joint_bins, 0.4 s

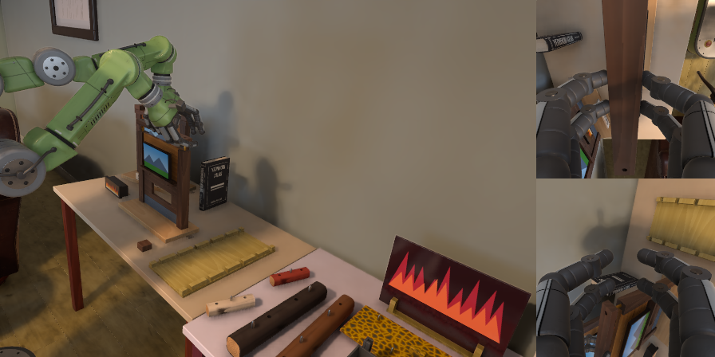R joints -6 -20 79 76 135 108 -43, 611 -189 381, 73 -10 -68, -68 -22 -70, 24, tips 18 -20 146, 18 20 147, -18 20 147, -18 -20 147. L joints -11 54 39 16 53 -139 63, 677 80 335, 1 -1 -100, -100 2 -1, 28, tips 19 20 146, 18 -23 146, -18 -22 146, -18 21 146. Torso joints 639. Base. Camera 50 -963 627, 71 61 -35, 68 -73 11

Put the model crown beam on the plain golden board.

128 128 128 128 128 128 128 49 128 128 128 128 128 128 128 128 128 128 128 128 128 123 123 134 122 136 122 26 128 128 128 128 128 128 128 128 128 128 128 128 128 128 128 128
